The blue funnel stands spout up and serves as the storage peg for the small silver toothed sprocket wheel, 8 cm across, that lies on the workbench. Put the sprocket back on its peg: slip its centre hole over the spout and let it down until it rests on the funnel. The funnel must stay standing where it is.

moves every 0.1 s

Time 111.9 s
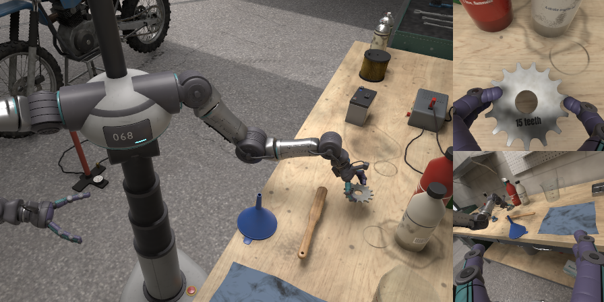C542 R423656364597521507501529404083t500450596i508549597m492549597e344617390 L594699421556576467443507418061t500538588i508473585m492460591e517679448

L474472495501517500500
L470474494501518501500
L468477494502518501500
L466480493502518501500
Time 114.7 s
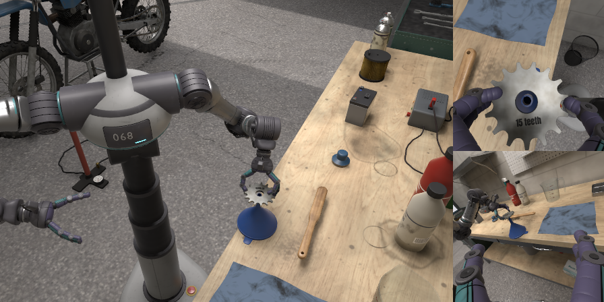C542 R423656364597521507501529404083t500450596i508549597m492549597e344617391 L520685405489582444404506528061t500538588i508473585m492460591e512678475

L500515500
L500517500
L500518501
L500518501
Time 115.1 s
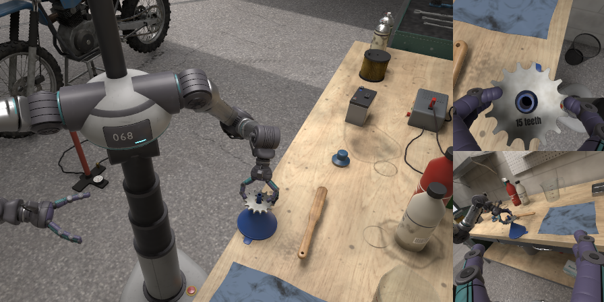C542 R423656364597521507501529404083t500450596i508549597m492549597e344617391 L520692405489582444404506528061t500538588i508473585m492460591e508680476

L500516500e487508498
L500512500e487510495
L499507500e491507495
L500503500e496503497
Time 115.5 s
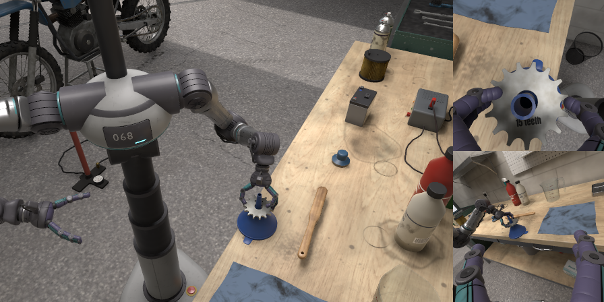C542 R423656364597521507501529404083t500450596i508549597m492549597e344617391 L520697405489582444404506528061t500538588i508473585m492460591e503684475

hold
L500500500501500500500
hold
hold
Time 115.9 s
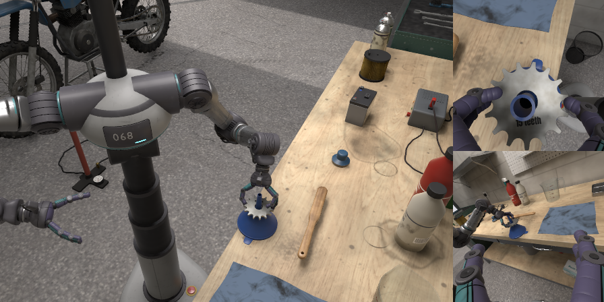C542 R423656364597521507501529404083t500450596i508549597m492549597e344617391 L520697405489582444404506528061t500538588i508473585m492460591e503684475

L500500501t500494498m500507498
L500499501t500498499m500502499
L500498501t500501500m500499500
L501498502t500501501m500499501
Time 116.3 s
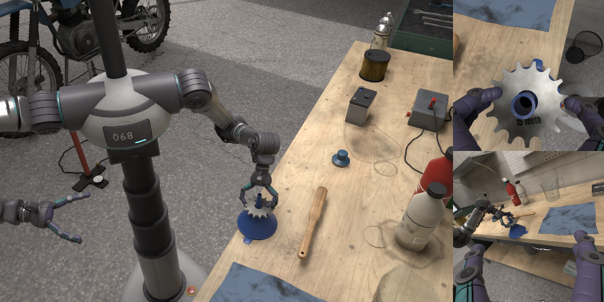C542 R423656364597521507501529404083t500450596i508549597m492549597e344617391 L520697406489582445404506528061t500539588i508473585m492460591e503684475

L500497502t500502502i500499501m500498502
L500497501t500502503i500495503m500498503
L500495501t500504506i500488510m500496505
L500491501t500506506i500488511m500495504
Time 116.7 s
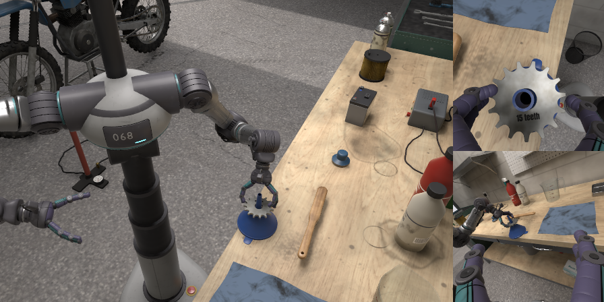C542 R423656364597521507501529404083t500450596i508549597m492549597e344617391 L520695406489582445404506528071t500542593i508464591m492456594e503683475

L500483501t500508504i500486508m500495503
L501476502t500507502i500491504m500496502
L501470503i500493501m500498501
L501466504e521487497
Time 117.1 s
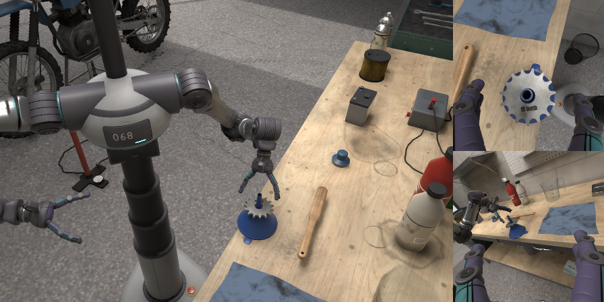C542 R423656364597521507501529404083t500450596i508549597m492549597e344617391 L520684407489582444404506528083t500551596i508452597m492450597e508681473

L501465505e526478504
L501467506e526474508
L501474505e520477508
L500482504e513482507
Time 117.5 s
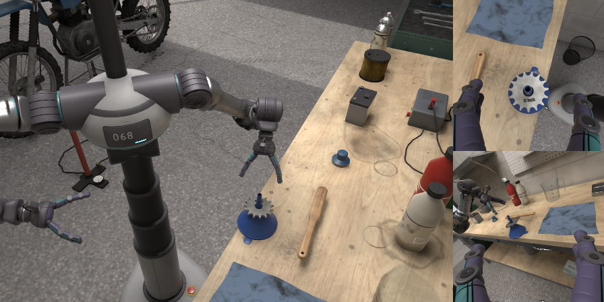C542 R423656364597521507501529404083t500450596i508549597m492549597e344617391 L521671409489582444404506528083t500551596i508451597m492451597e518672476

L500491502e506490504
hold
hold
L500500500
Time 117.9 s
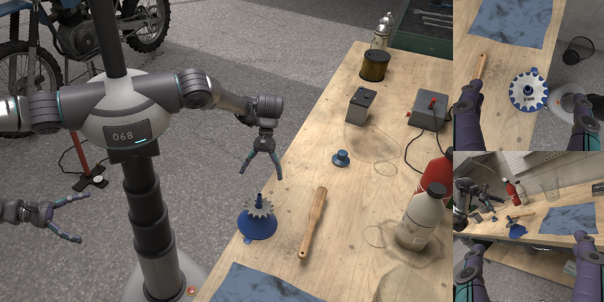C542 R423656364597521507501529404083t500450596i508549597m492549597e344617390 L521670410489582445404506528083t500551596i508451597m492451597e520669477

hold
hold
hold
hold
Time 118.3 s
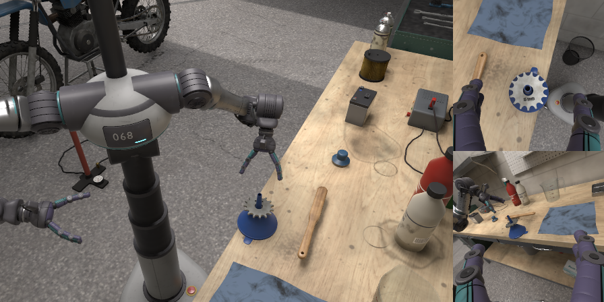C542 R423656364597521507501529404083t500450596i508549597m492549597e344617390 L521670410489582444404506528083t500551596i508451597m492451597e520669477

hold
hold
hold
hold
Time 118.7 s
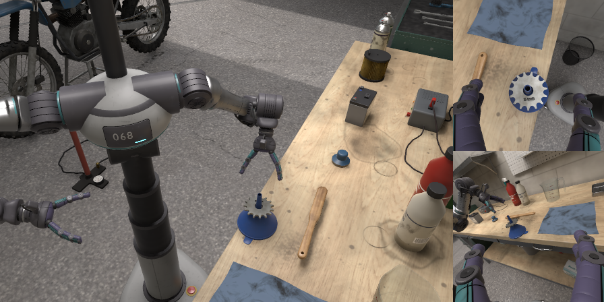C542 R423656364597521507501529404083t500450596i508549597m492549597e344617390 L521670410489582444404506528083t500551596i508451597m492451597e520669477

done
